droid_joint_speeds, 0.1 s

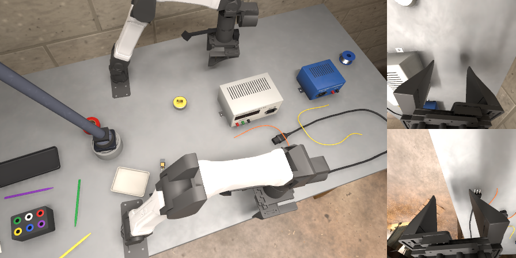R joints 2 28 71 84 92 -3, 400 -298 118, -5 -4 -100, -8 100 -4, 75. L joints 8 27 72 81 89 0, 405 246 114, 0 -2 -100, 15 99 -2, 75. Camera 192 -452 915, 11 45 -88, 98 -19 2

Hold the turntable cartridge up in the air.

[0.00, 0.00, 0.00, 0.00, 0.00, -0.49, 0.00, 0.47, 0.13, -0.18, 0.05, 0.01, -0.18, 0.00]
